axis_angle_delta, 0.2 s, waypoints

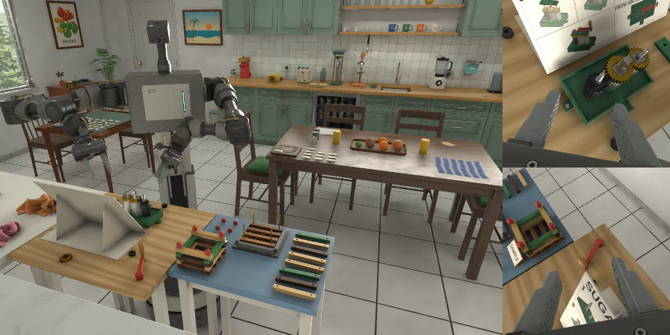R 532 -253 366, 58 41 -70, 58 -82 -1, 53. L 320 -68 223, 17 -59 -79, -96 -27 0, 54. Base. Camera 1773 51 880, -90 19 -40, 21 98 -1

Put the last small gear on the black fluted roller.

right position: 1.4 -1.4 0.3; rotation: -0.06 0.05 1.00 3.0; gripper: 6.5
left position: 0.0 -0.1 0.0
base: 0.0 0.0 0.0
